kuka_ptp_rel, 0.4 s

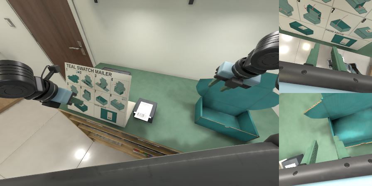R joints 97 80 -63 128 79 -96 -99, 409 -398 1126, 37 -13 -92, -57 -81 -12, 40. L joints 114 65 -92 130 80 -74 -135, 434 243 1080, 39 -16 -91, -38 -93 0, 30. Torso joints 486. Base. Head -7 46. Camera 136 -8 1410, 69 -8 -72, -12 -99 0

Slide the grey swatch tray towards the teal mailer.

R: PTP_REL {A1 0.14, A2 -0.97, A3 -0.06, A4 -0.26, A5 -0.25, A6 -0.62, A7 0.46}
L: PTP_REL {A1 -0.25, A2 0.37, A3 -0.11, A4 -0.56, A5 0.11, A6 0.44, A7 -0.87}
SET_base({forward 8.0, left 11.2, turn_left 0.58})
